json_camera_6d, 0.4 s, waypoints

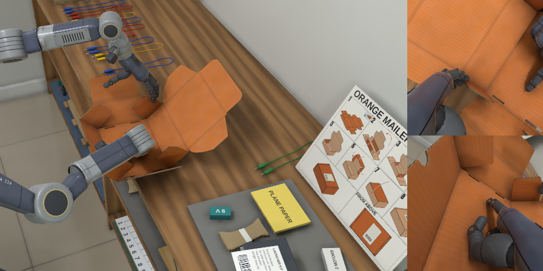R -212 80 1644, -5 70 71, -16 -71 69, 0, tips 36 77 82, 26 143 97, 5 41 66, -9 37 58, -21 37 55. L -232 -130 1709, -34 71 62, -94 -27 -21, 96, tips 15 30 113, 21 -123 113, 3 -124 114, -13 -124 110, -29 -119 90. Base. Camera 1925, 4 -76 -65
{"right": {"position": [-0.212, 0.080, 1.644], "rotation": [-0.986, 0.080, -0.149, -0.161, -0.706, 0.690], "gripper": 0.000, "thumb": [0.036, 0.077, 0.082], "index": [0.026, 0.143, 0.097], "middle": [0.005, 0.041, 0.066], "ring": [-0.009, 0.037, 0.058], "little": [-0.021, 0.037, 0.055]}, "left": {"position": [-0.232, -0.130, 1.709], "rotation": [-0.021, 0.653, -0.757, -0.939, -0.273, -0.208], "gripper": 0.096, "thumb": [0.015, 0.030, 0.113], "index": [0.021, -0.123, 0.113], "middle": [0.003, -0.124, 0.114], "ring": [-0.013, -0.124, 0.110], "little": [-0.029, -0.119, 0.090]}, "base": [0.000, 0.000, 0.000]}

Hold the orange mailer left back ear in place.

{"right": {"position": [-0.213, 0.090, 1.650], "rotation": [-0.986, 0.073, -0.148, -0.157, -0.691, 0.706], "gripper": 0.002, "thumb": [0.036, 0.074, 0.087], "index": [0.026, 0.143, 0.097], "middle": [0.005, 0.042, 0.067], "ring": [-0.009, 0.037, 0.059], "little": [-0.020, 0.037, 0.055]}, "left": {"position": [-0.243, -0.112, 1.692], "rotation": [0.137, 0.655, -0.743, -0.948, -0.132, -0.291], "gripper": 0.096, "thumb": [0.015, 0.030, 0.113], "index": [0.021, -0.124, 0.113], "middle": [0.004, -0.124, 0.114], "ring": [-0.013, -0.124, 0.110], "little": [-0.028, -0.119, 0.091]}, "base": [0.000, 0.000, 0.001]}
